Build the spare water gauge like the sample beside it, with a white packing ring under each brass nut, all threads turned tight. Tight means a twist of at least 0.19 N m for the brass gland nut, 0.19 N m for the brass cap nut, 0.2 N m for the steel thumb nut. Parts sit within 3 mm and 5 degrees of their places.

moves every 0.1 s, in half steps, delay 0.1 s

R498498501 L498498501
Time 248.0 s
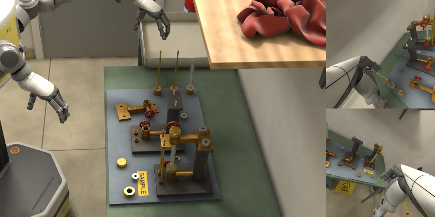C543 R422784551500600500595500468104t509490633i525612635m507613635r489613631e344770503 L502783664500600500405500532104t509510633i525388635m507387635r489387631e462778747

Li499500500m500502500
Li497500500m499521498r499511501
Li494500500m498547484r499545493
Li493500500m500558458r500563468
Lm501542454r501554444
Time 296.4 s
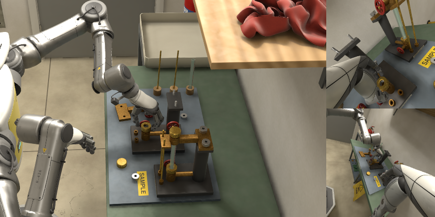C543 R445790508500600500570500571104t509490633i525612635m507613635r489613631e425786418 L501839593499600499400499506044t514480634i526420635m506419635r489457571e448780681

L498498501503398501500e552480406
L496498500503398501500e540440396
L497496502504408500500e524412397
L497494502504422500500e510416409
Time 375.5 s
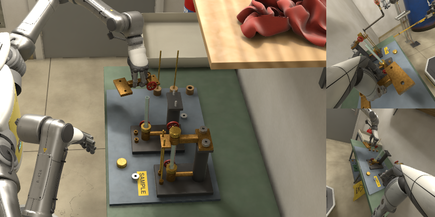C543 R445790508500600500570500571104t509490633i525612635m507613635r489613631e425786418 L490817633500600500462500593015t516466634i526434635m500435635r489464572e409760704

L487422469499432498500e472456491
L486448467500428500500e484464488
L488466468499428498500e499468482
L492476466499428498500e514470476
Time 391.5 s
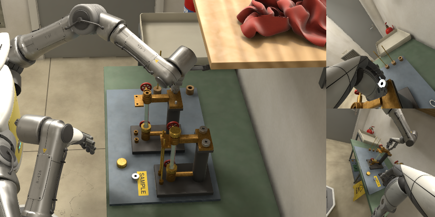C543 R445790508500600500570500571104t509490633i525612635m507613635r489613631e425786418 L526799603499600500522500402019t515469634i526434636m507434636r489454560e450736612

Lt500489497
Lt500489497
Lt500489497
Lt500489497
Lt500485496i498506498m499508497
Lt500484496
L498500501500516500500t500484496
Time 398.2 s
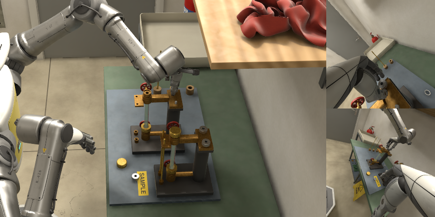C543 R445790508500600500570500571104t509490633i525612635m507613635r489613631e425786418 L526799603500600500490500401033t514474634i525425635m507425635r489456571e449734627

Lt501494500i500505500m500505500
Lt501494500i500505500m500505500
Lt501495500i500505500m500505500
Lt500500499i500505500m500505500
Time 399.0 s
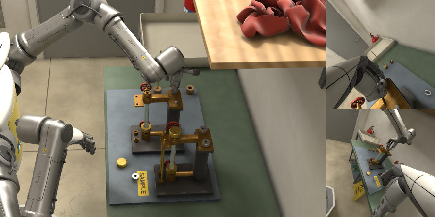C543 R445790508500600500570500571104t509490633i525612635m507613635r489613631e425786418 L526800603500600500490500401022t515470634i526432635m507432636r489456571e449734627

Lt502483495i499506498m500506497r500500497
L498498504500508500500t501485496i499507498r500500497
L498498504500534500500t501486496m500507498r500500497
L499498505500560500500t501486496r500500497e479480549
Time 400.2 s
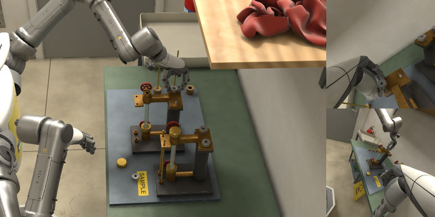C543 R445790508500600500570500571104t509490633i525612635m507613635r489613631e425786418 L526800603500600501400500494019t516467634i525432635m507432635r489454561e437734663

L499498503497596499500t501486496
L499498503497598499500t501486496
L499498503498596501500t501486496
L499498503498596501500t501486496e543568503
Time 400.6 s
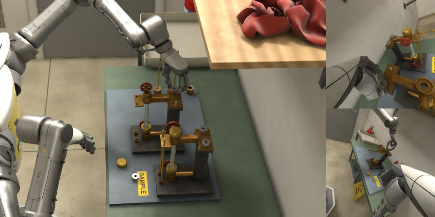C543 R445790508500600500570500571104t509490633i525612635m507613635r489613631e425786418 L526800603500600501421499562019t516467634i525432635m507432635r489453560e437745675

L498498501498598501500t501486496
L498498501498594501500t501486496
L498498501498580501500t501486496e553548451
L498498501498558501500t501486496
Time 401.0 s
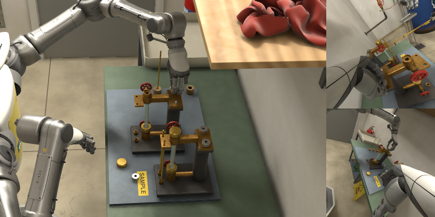C543 R445790508500600500570500571104t509490633i525612635m507613635r489613631e425786418 L526800603501600501479499598019t516467634i526432635m507432635r489453560e447759672

L496496500498530501500t501486496
Lt501486496
L497498502t501486496
Lt501486496m499507497
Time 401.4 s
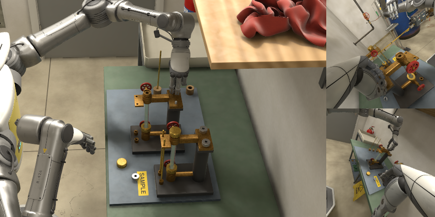C543 R445790508500600500570500571104t509490633i525612635m507613635r489613631e425786418 L526800603501600500499500600019t516467634i525432635m507432635r489453560e452763667

Lt500492498i499504499m500504498
Lt500499500i500501500m500501500
L498496501t500501500i500499500m500499500
Lm500499500
Li500499500m500499500
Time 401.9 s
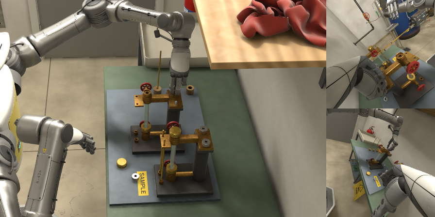C543 R445790508500600500570500571104t509490633i525612635m507613635r489613631e425786418 L526799603500600500499500600022t515469635i526431636m507431636r489453560e452763667

L497498502t500500499i500499500m500498500
Lt499503500i500496500m500496500
Lt499505500i500495500m500495500r500502504
Lm500496500r500501505
Lt500502500r500501506
Lr500501506
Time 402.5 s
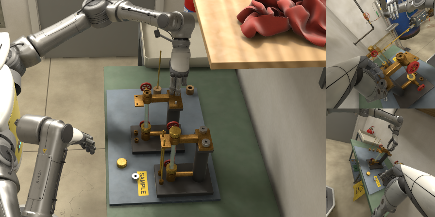C543 R445790507500600500570500571104t509490633i525612635m507613635r489613631e425786418 L526799603500600500499500600032t515474634i526426636m507426636r489455564e452763667

hold
L497496502r500502504
L497492502
L497490502500490500500
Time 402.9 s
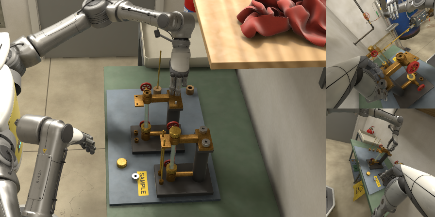C543 R445790508500600500570500571104t509490633i525612635m507613635r489613631e425786418 L526799603500600500499500600033t515474634i526425636m507425636r489456570e452763667

L497490502500466500500
L497492502500440500500e464466534
L497494502500420500500e449448536
L497496502499408498500
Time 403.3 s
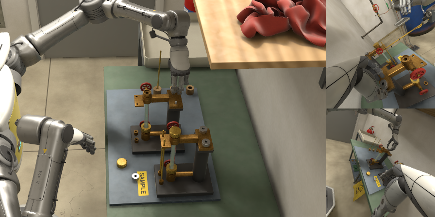C543 R445790508500600500570500571104t509490633i525612635m507613635r489613631e425786418 L526798603499600501467499594033t515474634i526425636m507425636r489457571e445755673

L497498502499404498500
L497498502499404498500
L497498499501404497500e470428469
L497498499501404497500
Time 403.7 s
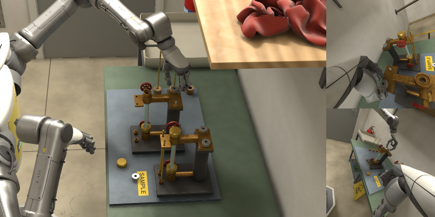C543 R445790508500600500570500571104t509490633i525612635m507613635r489613631e425786418 L526798603499600500418499557033t515474634i526425636m507425636r489457571e437744674

L497498499501404497500
L498498501501402497500e510456425
L499496503501402497500
L498496501502402499500e524470401
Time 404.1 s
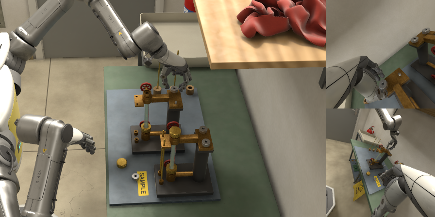C543 R445790508500600500570500571104t509490633i525612635m507613635r489613631e425786418 L526798603499600499401499488033t515474634i526425636m507425636r489457571e436732662

L498498501503402501500
L498498501503404501500e531490390
L497498502503404501500
L497500502502408499500
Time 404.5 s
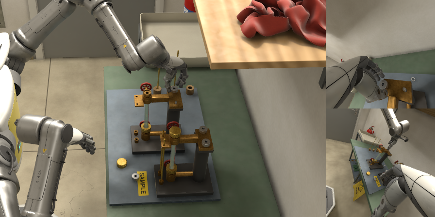C543 R445790507500600500570500571104t509490633i525612635m507613635r489613631e425786418 L526798603500600499434499425033t515474634i526425636m507425636r489457571e441728642

L497508502503420501500
L496512500503442501500
L496508500503470501500
hold
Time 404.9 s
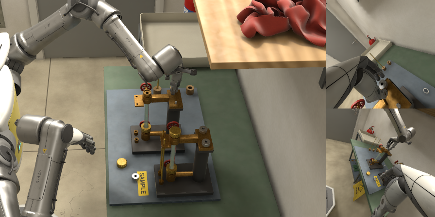C543 R445790507500600500570500571104t509490633i525612635m507613635r489613631e425786418 L526799603501600499486499401033t515474634i526425636m507425636r489457571e447732626

L497498502500500500500
hold
Lt501497500i500503500m500503500
Lt501495500i500506500m500506500
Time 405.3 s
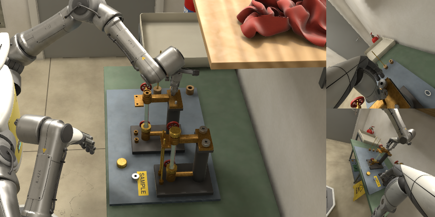C543 R445790508500600500570500571104t509490633i525612635m507613635r489613631e425786418 L526800603500600500490500400033t515474634i526425636m507425636r489457571e448733625

Lt501495500
Lt501496500i500506500m500506500
Lt500501500i500506500m500506500
Lt500499500i500501500m500501500
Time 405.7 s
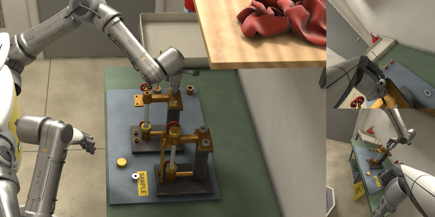C543 R445790507500600500570500571104t509490633i525612635m507613635r489613631e425786418 L526800603500600500490500401023t515470634i526431636m507431636r489457571e448733625

L497498502t501494499i499502499m500502499
Lt501487497i499504498m500504497r500500497
Lt502484496i499507498m500506497
Lt501486496i499507498r500500497
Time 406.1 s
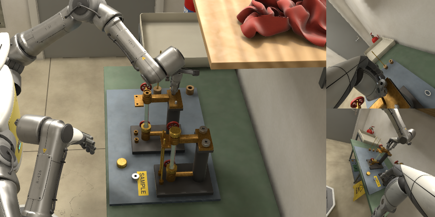C543 R445790507500600500570500571104t509490633i525612635m507613635r489613631e425786418 L526800603500600500490500401021t515469634i526432636m507432636r489457570e448733625

L498498504500510500500t501485496i499508498m499508497r500500497e497498499
L498498504500534500500t501486496r500500497e489488520
L498496504500558500500t501486496r500500497
L498496504500580500500t501485496r500499497
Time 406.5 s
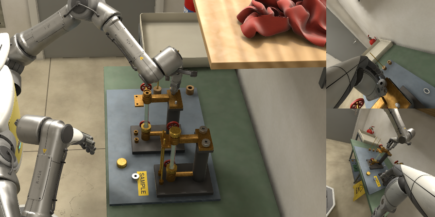C543 R445790507500600500570500571104t509490633i525612635m507613635r489613631e425786418 L526800603500600500479500402019t515468634i526433636m506433635r489457566e447731627

L498498504499592498500t501486496r500499497e471488590
L498498504497596499500t501485496m500506498r500499497
L497496502498596501500t501485496r500499498
L498498504500598500500t501485496e478522598
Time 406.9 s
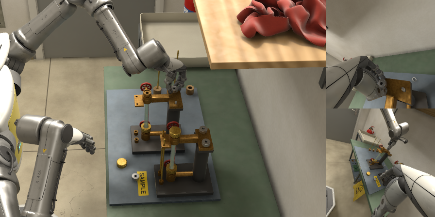C543 R445790507500600500570500571104t509490633i525612635m507613635r489613631e425786418 L526800603500600500424500435019t515468634i526433636m506433635r489456562e440728645

L498498504497598499500t501486496r500499499
L497498502497596499500t501486496r500498499
L498498504497596499500t501486496e491544569
L498498504497598499500t501486496
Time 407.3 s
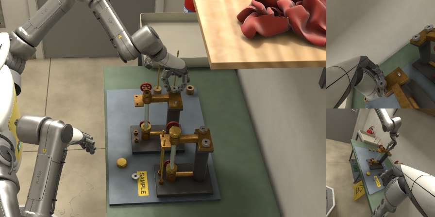C543 R445790508500600500570500571104t509490633i525612635m507613635r489613631e425786418 L526800603500600501401500512019t516468634i526433636m506433636r489454561e435737668

L498498504497598499500t500486496
L498496504498596501500t500486496
L499498503498596501500t500486496
L499498503498596501500t500487496i498508497
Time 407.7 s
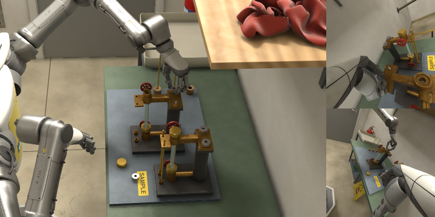C543 R445790508500600500571500571104t509490633i525612635m507613635r489613631e425786418 L526800603500600501434499575019t516468634i526433636m506432636r489453560e441751675

L499496503498592501500t500486496e560564463
L498498501498580501500t500487496
L497496502498560501500t500487496
L497496502499530503500t500487496
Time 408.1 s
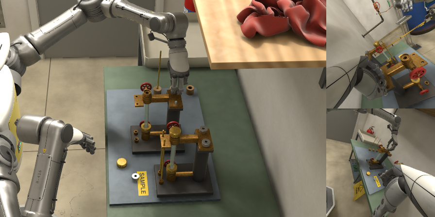C543 R445790508500600500570500571104t509490633i525612635m507613635r489613631e425786418 L526800603501600500485500599019t516467634i526433635m506433636r489453560e449760670

Lt500487496
L497496502500502500500t500487496
Lt500487496
Lt500487496
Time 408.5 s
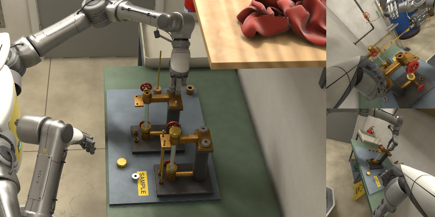C543 R445790508500600500570500571104t509490633i525612635m507613635r489613631e425786418 L526800603500600500499500600019t516468634i526433635m506433636r489453560e452762667

Lt499487497m501507497
Lt499487497
L497494502t499487496
Lt499486496
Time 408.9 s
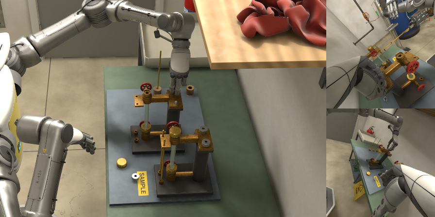C543 R445790508500600500570500571104t509490633i525612635m507613635r489613631e425786418 L526800603500600500499500600019t516468634i526433635m507433635r489453560e452762667

Lt499486496
Lt499486496
Lt499486496
Lt499488497i499507498m500506498
Lt500495499i500503499m500502499
Lt500501500i500499500m500499500
hold
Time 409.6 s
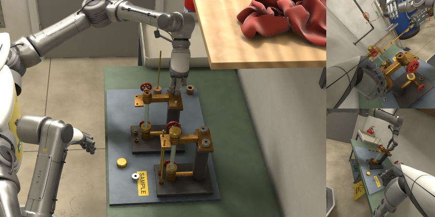C543 R445790508500600500570500571104t509490633i525612635m507613635r489613631e425786418 L526800603500600500499500600020t515468634i526432635m507432636r489453560e452762667

Lt500501500i499499500
Li500499500m500500499
Lt500502500i500498500m500498500
Lt499505500i500494500m500493500r500501502
Lr500502505
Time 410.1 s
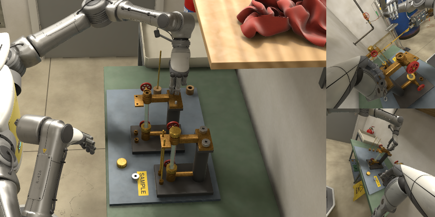C543 R445790508500600500570500571104t509490633i525612635m507613635r489613631e425786418 L526799603500600500499500600025t515471634i526430636m507430636r489453560e452762667

Lt500502500m500496500r500501506
Lr500501506
Lr500501505
Lr500502504
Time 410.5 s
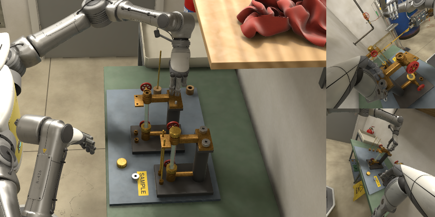C543 R445790508500600500570500571104t509490633i525612635m507613635r489613631e425786418 L526799603500600500499500600033t515474634i526425636m507424636r489455567e452762667

L497494502r500501503
L497490502500498500500
L497488502500478500500e488486511
L497490502500452500500e471474530
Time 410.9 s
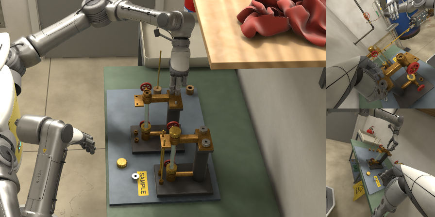C543 R445790508500600500570500571104t509490633i525612635m507613635r489613631e425786418 L526798603500600500496500600033t515474634i526425636m507424636r489456571e452762667

L498494504500428500500e456460539
L498496504499412498500
L497498502499406498500e445430517
L496498500499404498500
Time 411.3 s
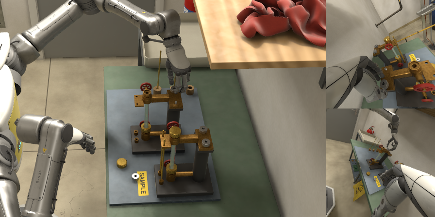C543 R445790508500600500570500571104t509490633i525612635m507613635r489613631e425786418 L526797603500600501443499582033t515474634i526425636m507424636r489456571e443753674

L496498500499402498500
L496500500499404498500
L497500499499404498500e489440441
L498498501501402497500
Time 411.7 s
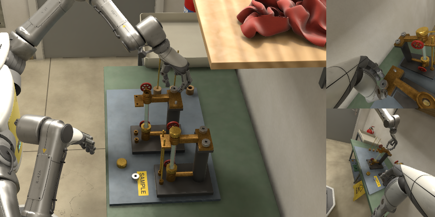C543 R445790507500600500570500571104t509490633i525612635m507613635r489613631e425786418 L526798603499600500403499524033t515474634i526425636m507424636r489456571e434737670

L498498501502402499500
L498498501502402499500e520466403
L499498503502402499500
L498498501502402499500
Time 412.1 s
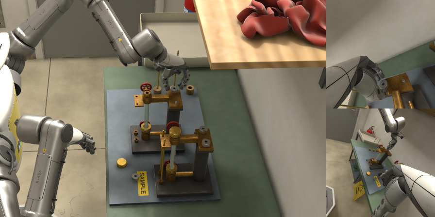C543 R445790507500600500570500571104t509490633i525612635m507613635r489613631e425786418 L526798603500600499412499453033t515474634i526425636m507424636r489456571e436727653

L498500501503402501500e534500386
L497500502503404501500
L496504500503416501500
L496512500503430501500
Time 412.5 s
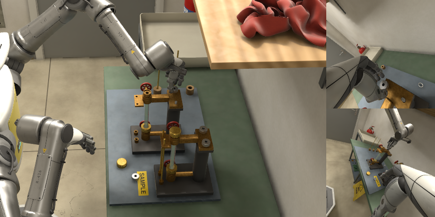C543 R445790507500600500570500571104t509490633i525612635m507613635r489613631e425786418 L526798603501600499464499407033t515474634i526425636m507424636r489456571e442726632

L497510502503456501500
hold
hold
L497498502500500500500
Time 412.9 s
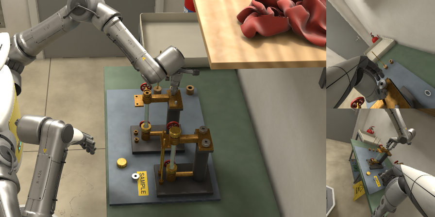C543 R445790507500600500570500571104t509490633i525612635m507613635r489613631e425785418 L526800603500600500490500401033t515474634i526425636m507424636r489456571e447731623

Lt500499500i500502500m500502500
Lt501495500i500505500m500506500
Li500506500
Lt501495500i500506500m500506500
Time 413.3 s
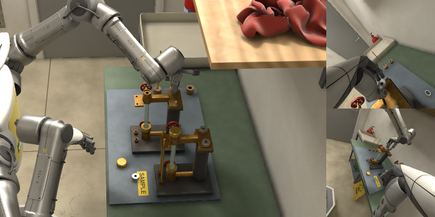C543 R445790507500600500570500571104t509490633i525612635m507613635r489613631e425786418 L526800603500600500490500401027t515471634i526428636m507428636r489456571e447731623

Lt500501500i500506500m500506500
L497498502t500501500i500506500m500506500
Lt500498499i500501499m500502499
Lt501491498i499503498m499503497r500500499
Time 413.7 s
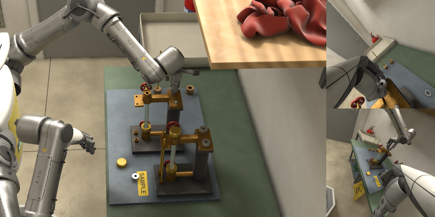C543 R445790508500600500570500571104t509490633i525612635m507613635r489613631e425786418 L526800603500600500490500401022t515471635i526434636m507433636r489456571e447731623

Lt501486497i499505498m499505497r500500497
Lt501484496i499507498m499507497
Lt501486496r500500497
L498498504500520500500t501487496m500508497r500500497
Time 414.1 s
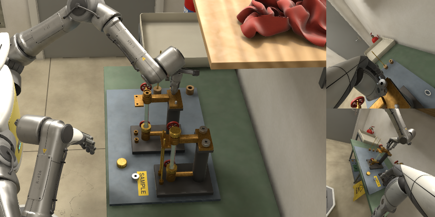C543 R445790507500600500570500571104t509490633i525612635m507613635r489613631e425786418 L526800603500600500490500401019t515468634i526433635m506433635r489456568e447731622

L498498504500548500500t501487497i498508498r500500497e482482533
L496498505500572500500t500487497r500500497
L498498504500586500500t500486497m500507498r500499497
L497498502497594499500t500486496m500506498r500499497e472490597
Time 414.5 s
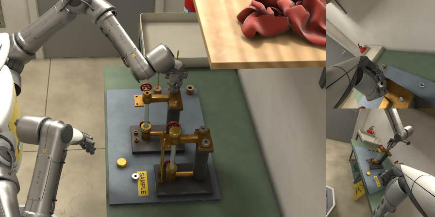C543 R445790507500600500570500571104t509490633i525612635m507613635r489613631e425786418 L526800603500600501451501413019t515469634i525433635m507434635r489456565e443727630

L497498502497596499500t500486496r500499497
L495498503499596498500t500486496
L497498502500598500500t500486496r500499498e481528599
L497498502498598501500t500486496
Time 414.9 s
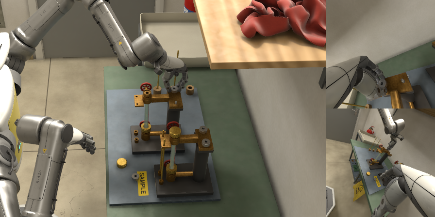C543 R445790508500600500570500571104t509490633i525612635m507613635r489613631e425786418 L526800603500600501406500467019t515468634i525433636m507433636r489455561e437727652

L496498505497596499500t500486496r499498499e490544579
L496498505497596499500t500487496
L498498504498596501500t499487496i499508497
L498498504498596501500t499487496
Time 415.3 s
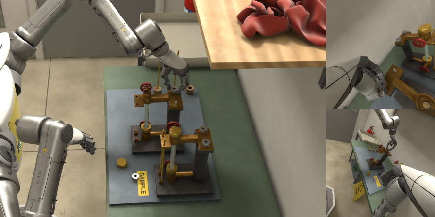C543 R445790507500600500570500571104t509490633i525612635m507613635r489613631e425786418 L526800603500600501411500546019t516468634i525433636m507433636r488453560e435739671

L498498504498598501500t499487496
L498498504498598501500t499487497
L498498504497596502500t499487497e560572477
L497498502498586504500t499487497
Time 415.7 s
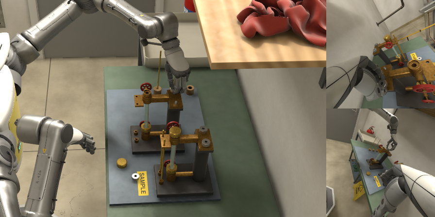C543 R445790508500600500571500571104t509490633i525612635m507613635r489613631e425786418 L526800603501600501456500590019t516468634i526433635m507433636r488453560e442752674

L497498502499572503500t499487496
L497498502498544501500t499487496
Lt499487496
L495498503499504503500t499487496
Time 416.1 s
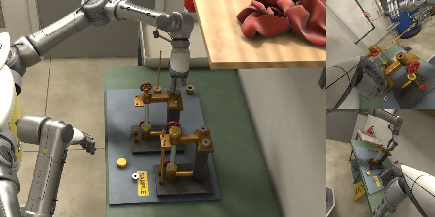C543 R445790507500600500570500571104t509490633i525612635m507613635r489613631e425786418 L526800603501600500498500600019t516468634i526433635m507433636r488453560e451761668

Lt499487496
Lt498487496
Lt499489497i499507498m500506497
Lt499495499i500503499m500503499
L497496502t500501500i500499500m500499500
